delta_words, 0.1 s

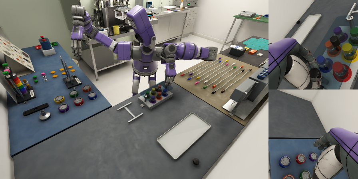R -323 365 820, 0 100 0, -7 0 -100, 96, tips 15 -12 123, 21 106 124, 4 106 125, -13 107 122. L 237 574 766, 0 100 1, -6 -1 100, 20, tips 16 -30 124, 24 -64 125, 6 -65 125, -10 -41 59. Base. Camera 672, 1 64 77, 100 -1 0

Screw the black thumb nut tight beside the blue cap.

R right 0 tipaway 0 L right 1 near 1 cw 29 close 15t501480494i499510497m500508497r500499498
